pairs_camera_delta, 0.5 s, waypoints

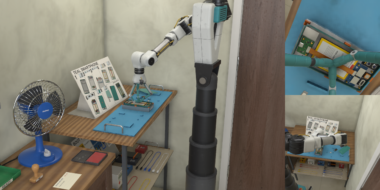R -19 63 2257, 0 95 32, -94 -11 33, 0, tips 0 -5 168, 5 3 168, -6 3 168. Base. Camera 809, 1 -95 -32

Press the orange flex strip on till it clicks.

position x=+0 y=+11 z=+4 thumb thumb_x=+0 thumb_y=+4 thumb_z=-3 index index_x=-6 index_y=-3 index_z=-4 middle middle_x=+5 middle_y=-3 middle_z=-3 | base forward=+0 left=+0 turn_left=+0.0
